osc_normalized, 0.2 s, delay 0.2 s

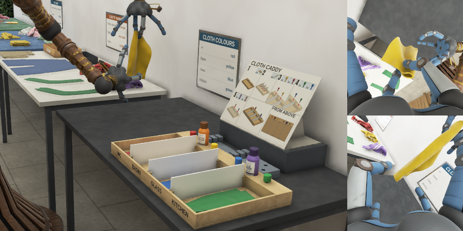R 654 -31 1030, 71 70 0, 70 -71 0, 100, tips 0 -60 179, 141 0 160, 0 60 179, -139 0 161. L 739 15 1214, 0 0 -100, -5 -100 0, 0, tips 0 4 175, 140 0 161, -1 -15 178, -139 0 161. Base. Camera -271 -2202 1521, 46 84 -29, 88 -48 3

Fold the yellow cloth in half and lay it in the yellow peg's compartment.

[-0.004, 0.007, -0.009, 0.001, -0.014, 0.077, -0.02, 0.000, 0.000, 0.000, 0.000, 0.000, 0.000, 0.000, 0.000, 0.000, 0.000, 0.000, 0.000, 0.001, -0.002, 0.003, -0.004, -0.002, -0.139, 1.00, 0.000, 0.000, 0.000, 0.000, 0.000, 0.000, 0.000, 0.000, 0.000, 0.000, 0.000, 0.000, 0.000, 0.000, 0.000]
